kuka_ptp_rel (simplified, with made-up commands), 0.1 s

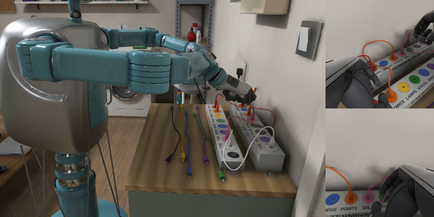R joints 99 20 -95 86 -137 62 -61, 664 -12 134, 26 49 -83, 90 -44 2, 10, tips 17 30 106, 18 65 108, 6 44 75. L joints 99 55 -98 93 100 -34 30, 592 185 113, -11 -52 -84, -98 21 0, 10, tips 18 -29 106, 18 -65 108, 7 -44 74. Torso joints 246. Base. Camera 445 -842 436, -7 93 -37, 100 7 0

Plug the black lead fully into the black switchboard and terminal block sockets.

R: PTP_REL {A1 2.62, A2 1.67, A3 -0.96, A4 4.86, A5 3.45, A6 6.36, A7 -1.76}
R: GRIP(9.8)
L: PTP_REL {A1 3.51, A2 2.22, A3 -1.69, A4 6.45, A5 -8.42, A6 -4.85, A7 7.12}
L: GRIP(10.2)
